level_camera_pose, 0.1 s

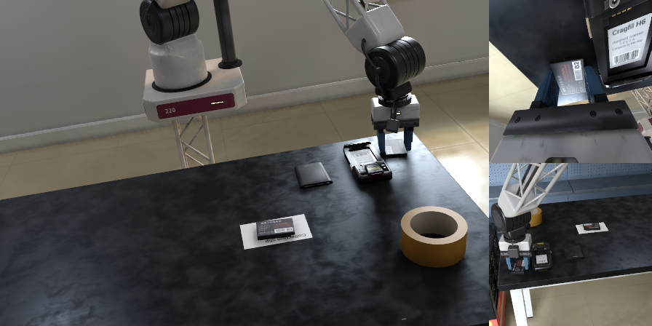R 259 618 1098, 0 100 0, -100 0 8, 45. Camera 636, -6 49 87, 99 13 0
R565655524500600500400500508045

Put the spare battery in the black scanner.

R565653524500600500400500508034
